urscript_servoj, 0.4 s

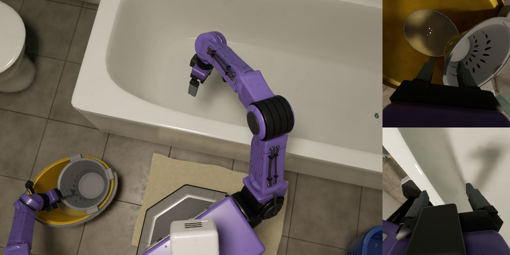R joints 151 15 -7 95 21 -73 -19, 497 -324 525, -9 20 -97, 42 -88 -22, 94. L joints 73 50 55 64 121 51 -26, 488 360 154, -2 -35 -94, -3 -93 35, 55. Torso joints 379. Camera 168 -53 1715, 17 -13 -98, -55 -84 1
servoj([2.6372, 0.2686, -0.1222, 1.6612, 0.3580, -1.2671, -0.3259]) # right
rq_move(0) # right
servoj([1.2671, 0.8686, 0.9665, 1.1085, 2.1035, 0.8818, -0.4591]) # left
rq_move(106) # left
set_torso([0.379])

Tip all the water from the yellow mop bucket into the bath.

servoj([2.6364, 0.2687, -0.1221, 1.6610, 0.3580, -1.2669, -0.3261]) # right
servoj([1.1277, 0.7556, 1.0211, 0.9568, 2.1653, 0.8378, -0.5036]) # left
